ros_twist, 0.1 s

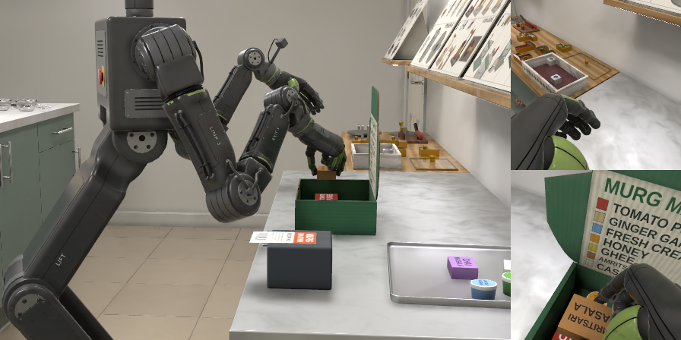R 453 -66 109, 16 39 -91, 92 -38 0, 25, tips 15 19 124, 15 73 125, 6 45 63, -10 43 56, -22 42 51. L 558 303 230, 41 -53 -74, -79 -61 0, 62, tips 15 -9 125, 21 -85 126, 4 -86 125, -12 -86 122, -27 -88 109. Base. Camera -244 -1741 415, 29 94 -17, 96 -30 0

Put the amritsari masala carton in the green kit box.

right_twist: {linear: {x: -0.002, y: -0.011, z: -0.002}, angular: {x: 0.00, y: 0.00, z: 0.00}}
right_gripper: {position: 0.010}
right_thumb: {thumb_x: 0.000, thumb_y: 0.000, thumb_z: 0.000}
right_index: {index_x: 0.000, index_y: 0.000, index_z: 0.000}
right_middle: {middle_x: 0.000, middle_y: 0.000, middle_z: 0.000}
right_ring: {ring_x: 0.000, ring_y: 0.000, ring_z: 0.000}
right_little: {little_x: 0.000, little_y: 0.000, little_z: 0.000}
left_twist: {linear: {x: 0.000, y: 0.000, z: 0.000}, angular: {x: 0.00, y: 0.00, z: 0.00}}
left_gripper: {position: 0.062}
left_thumb: {thumb_x: 0.000, thumb_y: 0.000, thumb_z: 0.000}
left_index: {index_x: 0.000, index_y: 0.000, index_z: 0.000}
left_middle: {middle_x: 0.000, middle_y: 0.000, middle_z: 0.000}
left_ring: {ring_x: 0.000, ring_y: 0.000, ring_z: 0.000}
left_little: {little_x: 0.000, little_y: 0.000, little_z: 0.000}
cmd_vel: {linear: {x: 0.000, y: 0.000}, angular: {z: 0.00}}
